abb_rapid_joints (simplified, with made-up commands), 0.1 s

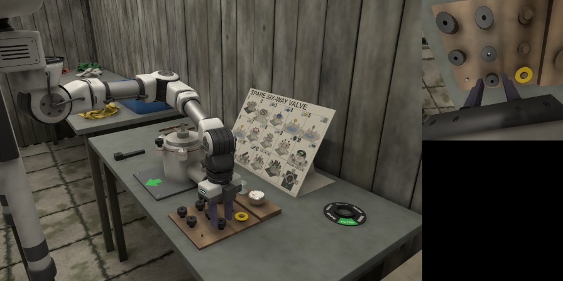R joints -5 88 103 112 96 78 -17, 527 -350 800, 0 -1 -100, 100 -2 0, 40. Torso joints 636. Base. Camera 50 -892 1310, 60 72 -37, 76 -65 -3
MoveAbsJ [-5.1,88.5,103.1,112.1,96.5,78.0,-16.8], v10, fine, tool0;
g_MoveTo 39.8;
Set_torso [636.2];
Set_base [0.0,0.0,0.0];

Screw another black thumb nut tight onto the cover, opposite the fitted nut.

MoveAbsJ [-5.1,88.4,103.3,112.1,96.6,77.9,-16.8], v20, fine, tool0;
g_MoveTo 15.8;
Set_base [0.0,0.1,0.0];
